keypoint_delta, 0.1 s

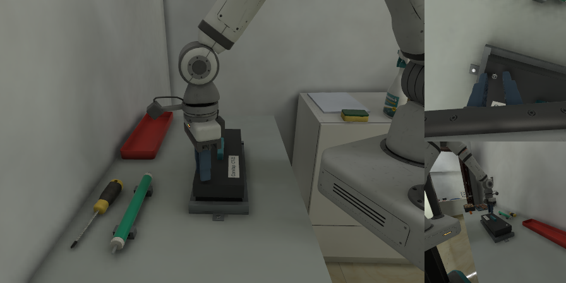R -27 332 561, 0 100 -1, -30 1 95, 22. Base. Camera 422, -1 43 90, 100 2 0

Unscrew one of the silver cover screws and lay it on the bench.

R501505499500500500499500500 B500500500
